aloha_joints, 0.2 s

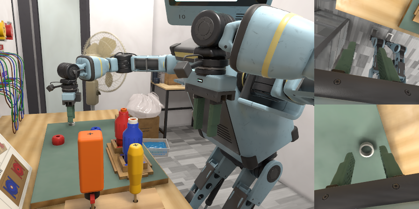R joints 111 46 -90 79 -92 86 -136, 583 -325 53, -1 0 -100, -18 -98 0, 46. L joints 132 75 -82 139 -68 103 -108, 311 304 211, -1 0 -100, 9 -100 0, 39. Torso joints 422. Base. Camera 593 705 383, -37 -90 -25, -93 37 5
[2.299, 1.305, -1.428, 2.421, -1.186, 1.793, -1.890, 0.35, 1.930, 0.799, -1.579, 1.382, -1.608, 1.501, -2.381, 0.42, 0.422, 0.000, 0.000, 0.000]

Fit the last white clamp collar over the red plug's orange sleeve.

[2.300, 1.304, -1.428, 2.420, -1.185, 1.794, -1.889, 0.35, 1.925, 0.800, -1.581, 1.383, -1.611, 1.495, -2.379, 0.42, 0.422, 0.000, 0.000, 0.000]
